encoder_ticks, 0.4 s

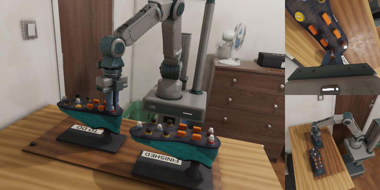R joints -5 29 -26 96 14 59 91, 564 -127 1010, 0 0 -100, -89 45 0, 16. Torso joints 516. Base. Camera 1203 183 1334, -89 -27 -36, -31 95 6
1995,2375,1755,3136,2210,2721,3083,16,516,0,0,2048

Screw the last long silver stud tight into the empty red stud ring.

1930,2394,1662,3132,2265,2738,3458,31,516,0,0,2048
